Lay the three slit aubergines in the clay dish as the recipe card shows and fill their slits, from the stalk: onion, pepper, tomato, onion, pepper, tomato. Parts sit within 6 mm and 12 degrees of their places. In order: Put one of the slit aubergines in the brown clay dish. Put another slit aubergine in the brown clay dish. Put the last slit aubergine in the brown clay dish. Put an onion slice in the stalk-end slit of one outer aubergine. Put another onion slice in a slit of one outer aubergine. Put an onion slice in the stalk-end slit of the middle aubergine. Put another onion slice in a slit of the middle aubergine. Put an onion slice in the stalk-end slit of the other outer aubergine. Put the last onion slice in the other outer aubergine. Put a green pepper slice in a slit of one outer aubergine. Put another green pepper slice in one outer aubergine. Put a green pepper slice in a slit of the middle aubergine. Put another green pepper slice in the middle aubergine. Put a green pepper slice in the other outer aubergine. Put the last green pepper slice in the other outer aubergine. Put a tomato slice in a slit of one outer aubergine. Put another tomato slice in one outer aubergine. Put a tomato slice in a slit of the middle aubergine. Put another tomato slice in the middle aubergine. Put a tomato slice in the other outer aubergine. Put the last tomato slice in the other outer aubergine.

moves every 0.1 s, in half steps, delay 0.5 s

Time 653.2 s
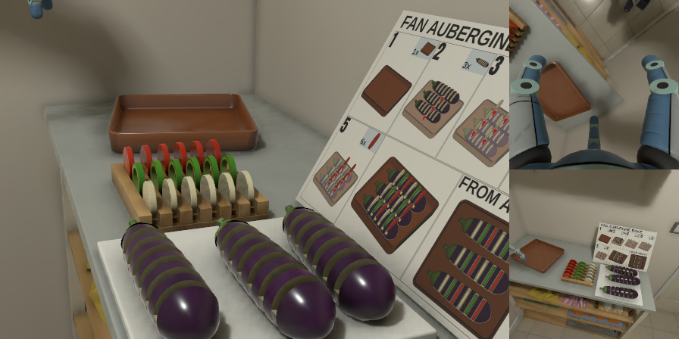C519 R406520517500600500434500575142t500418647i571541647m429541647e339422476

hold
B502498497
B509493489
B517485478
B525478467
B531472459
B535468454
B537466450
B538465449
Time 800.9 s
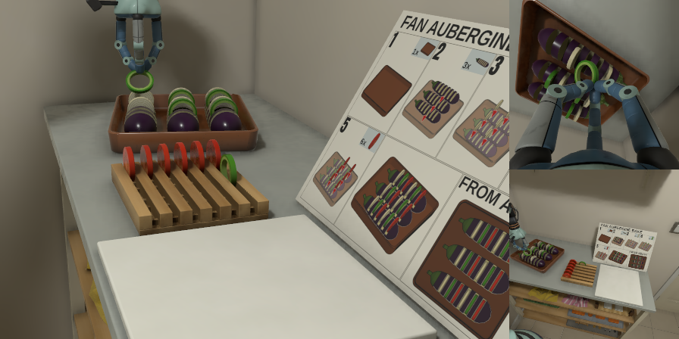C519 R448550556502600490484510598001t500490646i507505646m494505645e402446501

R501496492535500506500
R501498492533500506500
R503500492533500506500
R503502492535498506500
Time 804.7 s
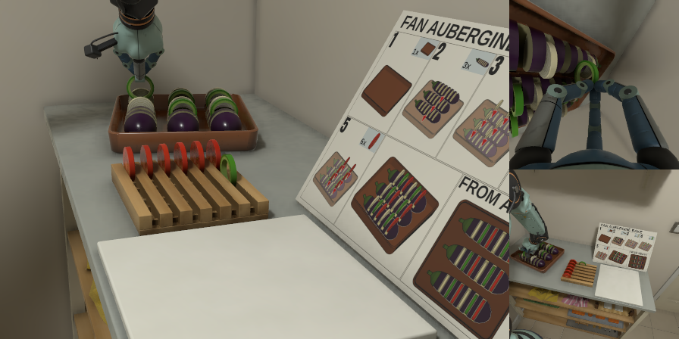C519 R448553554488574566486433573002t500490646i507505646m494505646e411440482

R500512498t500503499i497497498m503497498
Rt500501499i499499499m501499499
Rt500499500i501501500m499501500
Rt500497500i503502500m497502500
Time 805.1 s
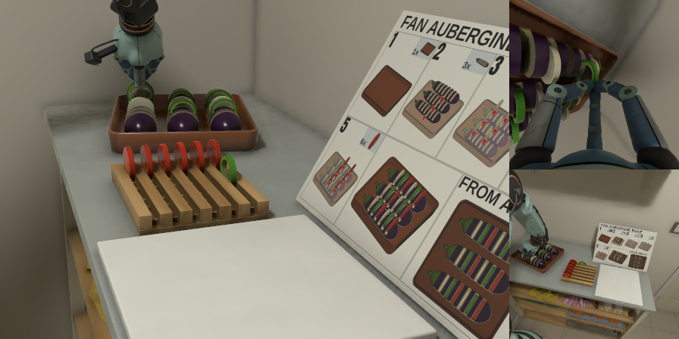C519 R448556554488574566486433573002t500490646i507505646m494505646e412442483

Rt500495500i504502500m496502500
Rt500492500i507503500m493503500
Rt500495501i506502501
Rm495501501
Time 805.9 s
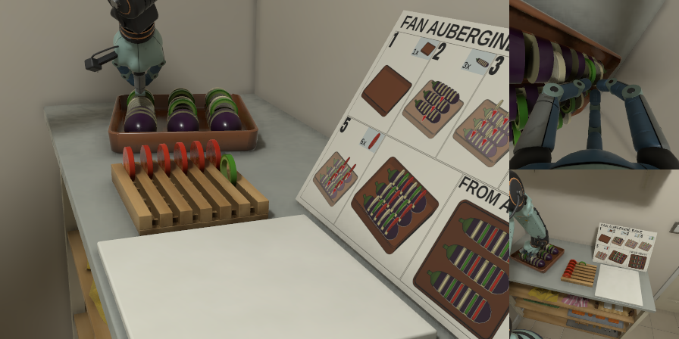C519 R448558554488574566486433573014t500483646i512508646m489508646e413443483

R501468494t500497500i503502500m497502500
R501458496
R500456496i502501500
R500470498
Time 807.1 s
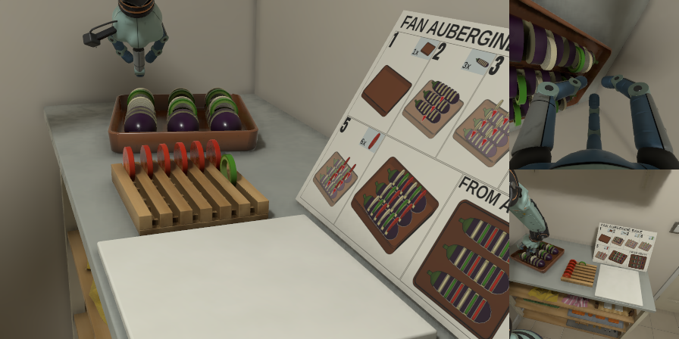C519 R449548552488574566486433573026t500479647i518511647m482511647e408437479

R474500425484528500500
R480500422484526502500
R488500419484526502500
R496500420484526502500
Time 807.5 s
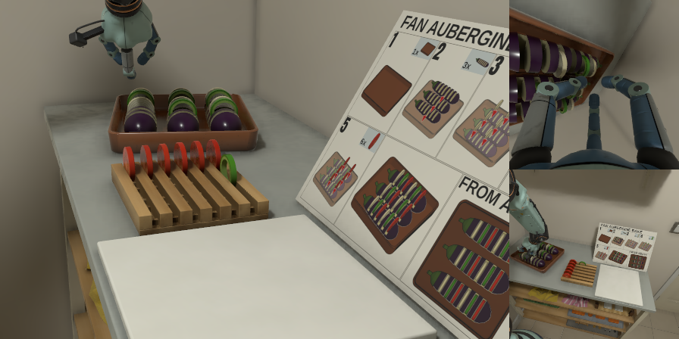C519 R444548542495577563494437577026t500479647i518511647m482511647e401430473

R502500421484528504500
R512500422484528504500
R523500423484526504500
R531500426485526506500
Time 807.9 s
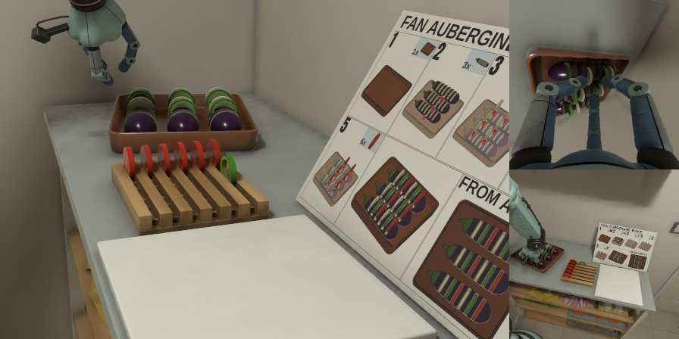C519 R439548525507584554511445583026t500479647i518511647m482511647e392423466

R537500429485528508500
R542500430485528508500
R546500432485528508500
R553500437487528508500
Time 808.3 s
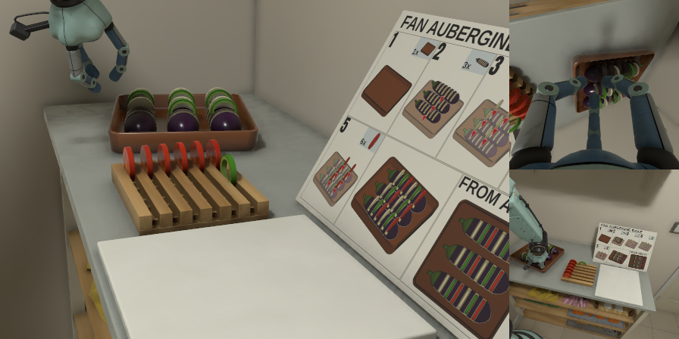C519 R441547507515589543529455584026t500479647i518511647m482511647e387420461

R559502440487528508500
R566502447487528510500
R569500455487528510500
R574500463487526510500
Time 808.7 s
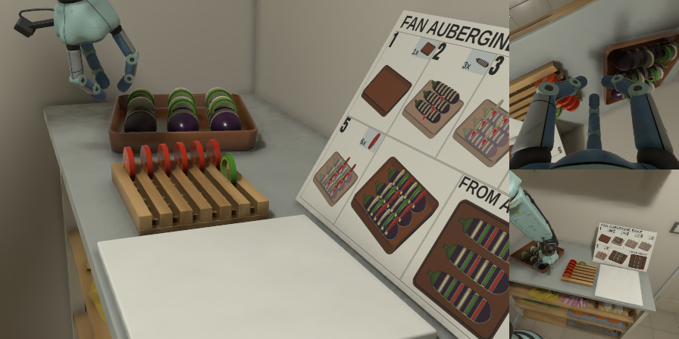C519 R449547491517594530548465581026t500479647i518511647m482511647e388420458

R577502468489526509500
R579502474489528511500
R580504482491528511500
R581512488491528511500
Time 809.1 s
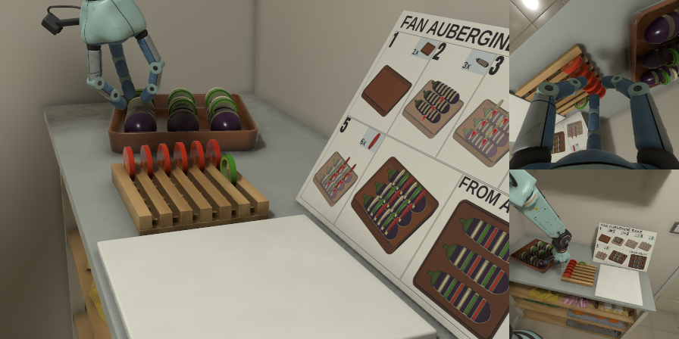C519 R462548479516597518566476571026t500479647i518511647m482511647e396424458

R577522490491526511500
R562538494493524511500
R544548497495522509500
R522534499499514504500
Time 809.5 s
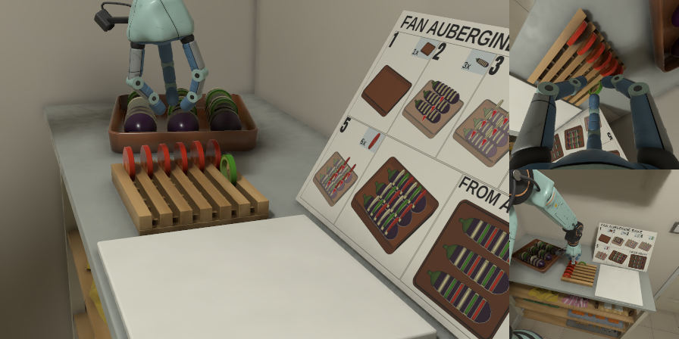C519 R479548472509599507581488557026t500479647i518511647m482511647e409432458

R508516499500504500500
hold
R498502500
hold
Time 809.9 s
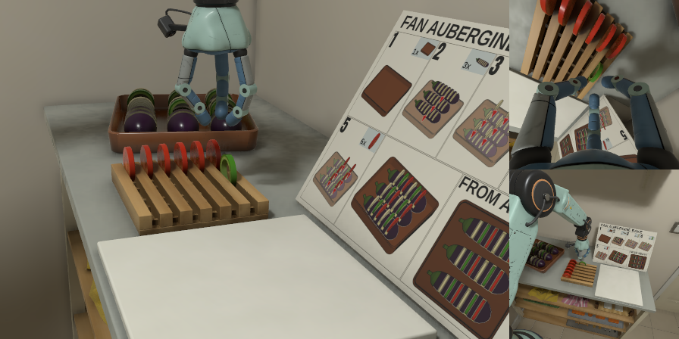C519 R494554470501600501591499541026t500479647i518511647m482511647e423445460

hold
hold
R500512500
R500526500
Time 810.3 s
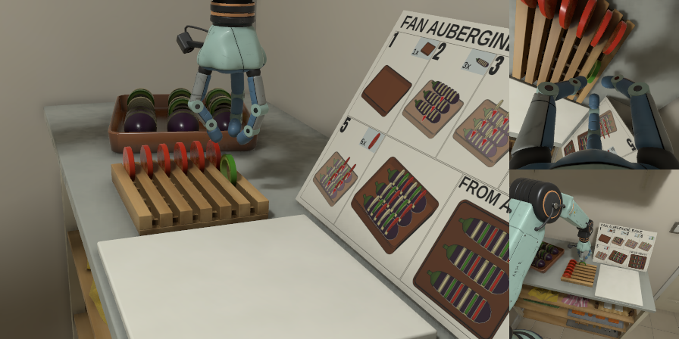C519 R496557470500600500593500538026t500479647i518511647m482511647e425446460

R500532500
R500530500t500505500i496497500m504497500
R500524500
R500516500t500505500i496497500m504497500
R500508500t500505500i495497500m504498500
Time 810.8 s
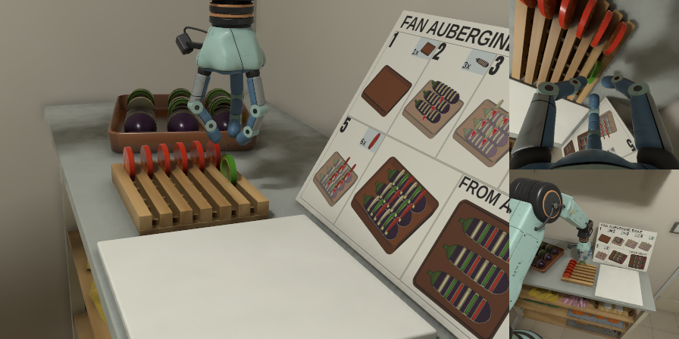C519 R496559470500600500593500538026t500479647i518511647m482511647e426448460

Rt500505500m504498500
R500502500t500503500i495498500m505498500
Rt500500499i500500499m505497500
Rm505496499
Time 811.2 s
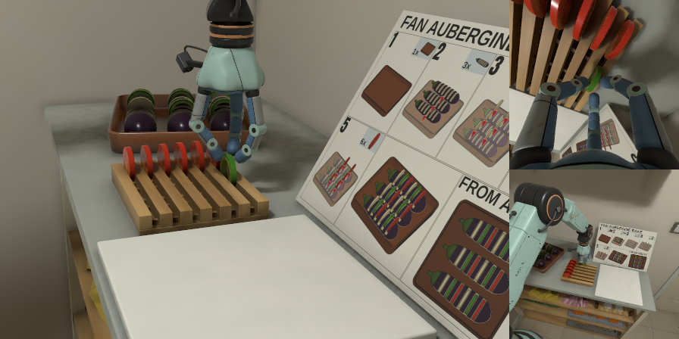C519 R496565470500600500593500538018t500483647i515509647m485509647e428450460

Rt500505498i496497498m503497498
Rt500510497i491494496m505496496
Rt500512495i488492494m508494494
Ri491493495m508493494
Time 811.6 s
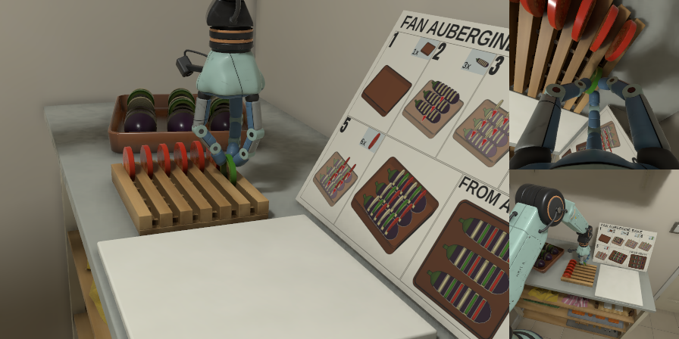C519 R496566470500600500593500538012t500486647i512508647m489508647e428450460

Ri492493495m508493494
R500498500i494493496m507493495
R502490500
R502476500
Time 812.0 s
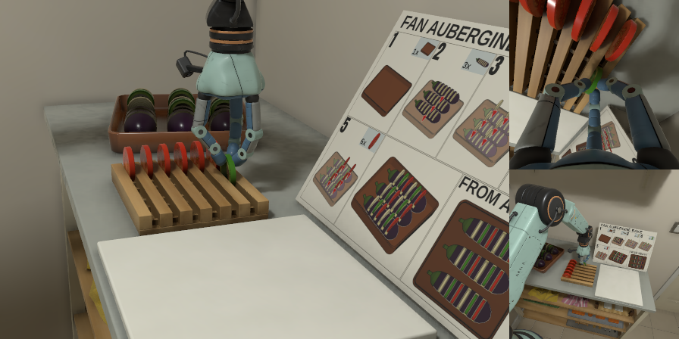C519 R496566470500600500593500538007t500487647i509507646m492507646e428450460

R500452500
R498434502
R492430513500494500500
R482436531498484502500
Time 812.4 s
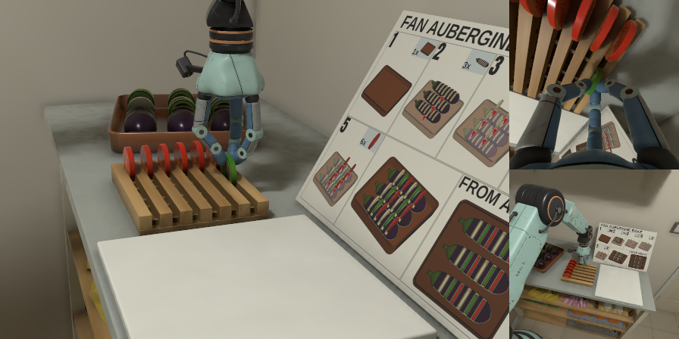C519 R496566470500600500593500538005t500488647i507507645m493507645e428450460

R465456557499468504500
R449480579497456504500
R442494588497450504500i494492495m505493496
R443498590497450504500
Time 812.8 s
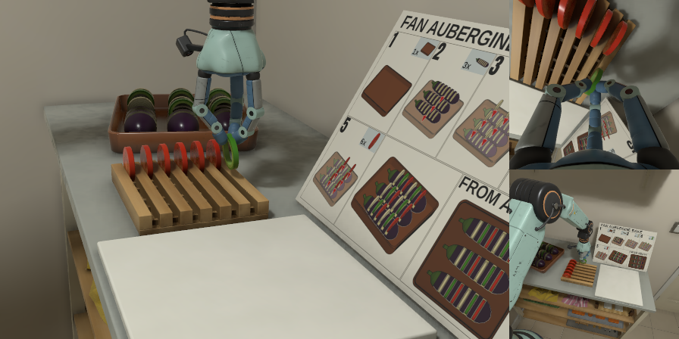C519 R496554470500600500592499538005t500488647i507507645m493507645e423444460

R443500590497450504500
R442500588497450504500
R442500588497450504500
R443500590497450504500
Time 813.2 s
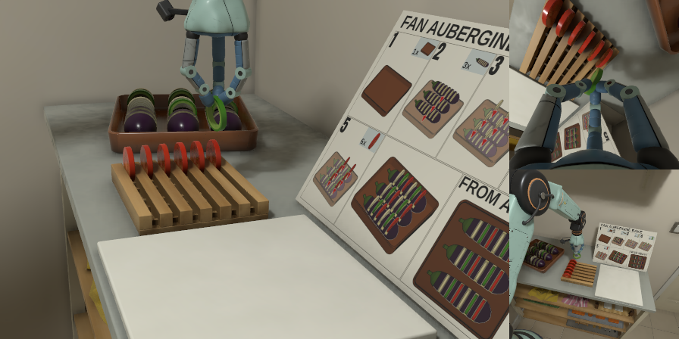C519 R487546483499600498579502561005t500488647i507507645m493507645e416439467

R441500590496450502500
R441500590496450502500i495492496m505493496
R441500590496450502500
R444504588496452500500
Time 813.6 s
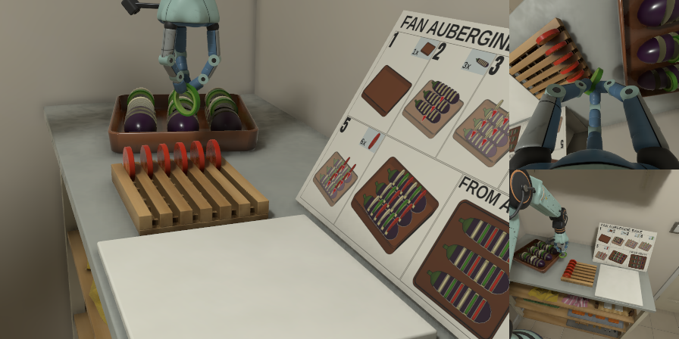C519 R474546503497600494550506586005t500488647i506506645m493506645e410437475

R451516575496456500500
R463524555498466500500i493494495m507494495
R480520531500480500500
R493512511
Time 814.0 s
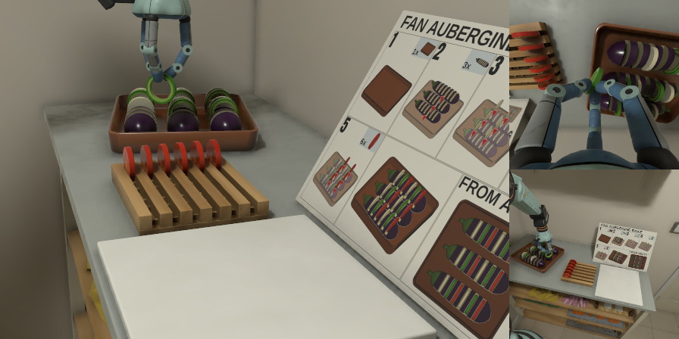C519 R461546522499599490514511598005t500487647i507506645m493506645e405437485

hold
hold
hold
hold
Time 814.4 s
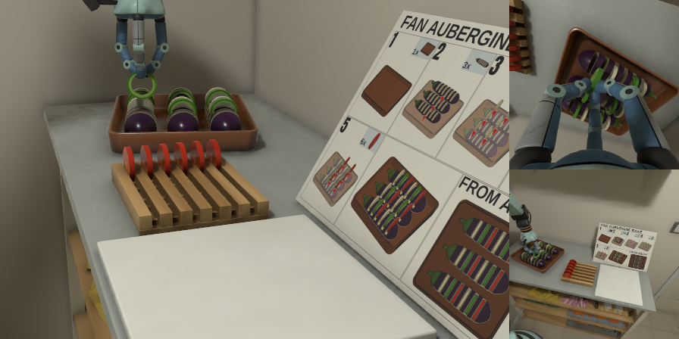C519 R451550537502599487485513598004t500487647i506506645m493506645e402439492

hold
R500508498498500500500
R498518496498498502500
R498522496
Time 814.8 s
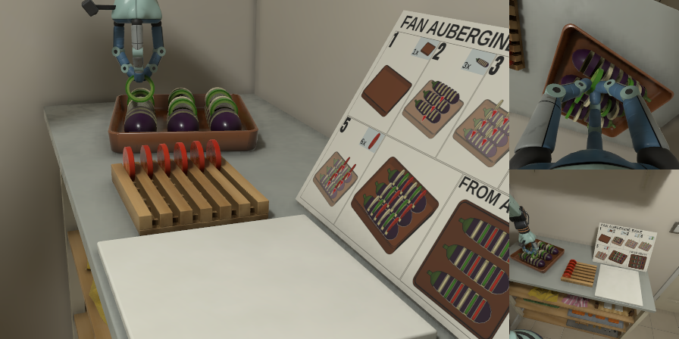C519 R451551537502599487484513598004t500487647i506506645m493506645e402440492

R500522498
R500526500
R500532500
R500528500
R500522500t500508497i495495497m505495497
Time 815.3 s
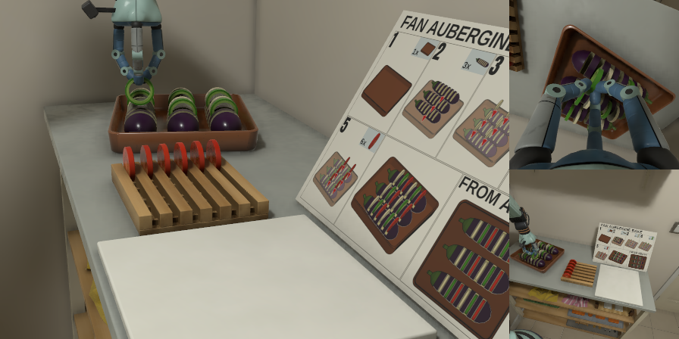C519 R451553536502599486483514598004t500487647i506506645m493506645e403441493

R500514500t500503499i498498499m502498499
R500508500t500499500i501501500m499501500
Rt500497500i503502500m497502500
Rt500495500i504502500m496502500
